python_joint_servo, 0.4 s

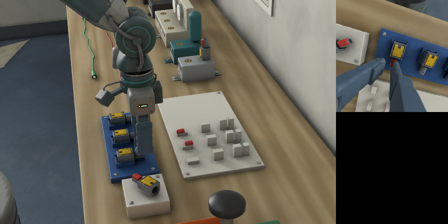R joints -11 12 122 0 46 1, 445 80 54, 0 0 -100, -18 98 0, 16. Torso joints 19. Base. Camera 525 -846 681, -2 86 -51, 100 0 -5
arm.servo_j([-0.190, 0.211, 2.123, -0.002, 0.810, 0.012])
arm.gripper.move(0.016)
torso.move(0.019)
base.move(0.000, 0.000, 0.000)

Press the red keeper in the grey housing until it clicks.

arm.servo_j([-0.189, 0.239, 2.137, -0.002, 0.769, 0.010])
